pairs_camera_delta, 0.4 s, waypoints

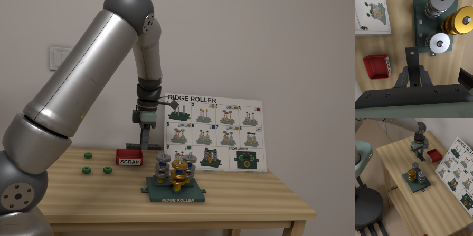R -111 87 1016, -12 96 25, 22 27 -94, 27. Base. Camera 1319, 12 -96 -25

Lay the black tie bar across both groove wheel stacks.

position x=+88 y=-8 z=-35 rotation rx=-0.1 ry=+1.2 rz=+0.4 grip=-12 | base forward=+0 left=+0 turn_left=+0.0
